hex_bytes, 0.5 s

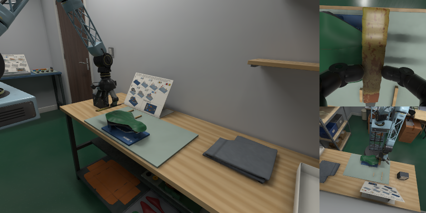R -295 378 958, 11 99 -10, -75 14 65, 25, tips 0 -25 157, 30 126 156, 0 23 161, -30 127 155. Base. Camera 514, 1 36 93, 100 -4 0

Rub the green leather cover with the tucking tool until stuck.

7DC6C49117C580D7FEEE7800800800800800800800800800800800800800800800
